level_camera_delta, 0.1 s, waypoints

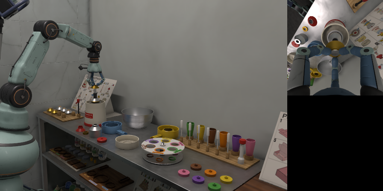R -314 310 1781, -1 100 0, 52 0 85, 22, tips 0 -19 132, 17 9 132, -17 9 132. Base. Camera 567, 0 20 98, 100 -1 0

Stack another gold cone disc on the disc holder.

R500503500499499499486t500505497i491495494m509495494 B500500500
